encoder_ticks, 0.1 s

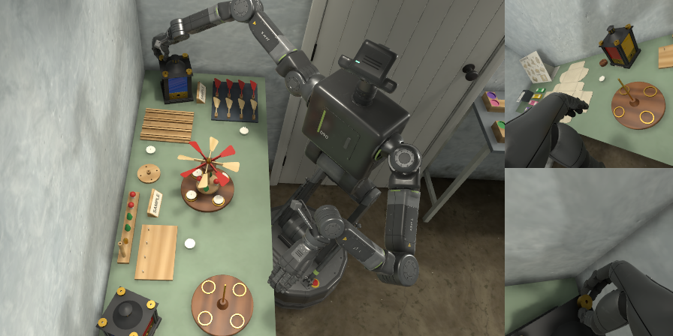R joints 11 110 -66 67 97 -28 62, 169 -855 178, 0 0 -100, 11 -99 0, 16, tips 14 31 124, 24 62 125, 6 63 125, -10 41 57, -22 41 52. L joints 55 39 -37 116 43 -103 45, 484 203 286, 0 0 -100, -100 0 0, 96, tips 15 12 123, 21 -106 124, 4 -106 125, -13 -107 122, -28 -104 102. Torso joints 362. Base. Camera 995 432 1521, -45 -37 -81, -74 67 10
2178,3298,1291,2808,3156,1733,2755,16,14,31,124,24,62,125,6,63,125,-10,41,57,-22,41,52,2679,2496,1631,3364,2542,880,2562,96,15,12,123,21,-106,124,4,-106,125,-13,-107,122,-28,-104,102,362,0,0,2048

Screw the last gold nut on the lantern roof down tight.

2072,3266,1446,2769,3067,1535,3025,2,14,33,123,24,60,124,6,62,124,-10,41,57,-21,41,52,2679,2496,1631,3363,2542,880,2561,96,15,12,123,21,-106,124,4,-106,125,-13,-107,122,-28,-104,102,362,0,0,2048
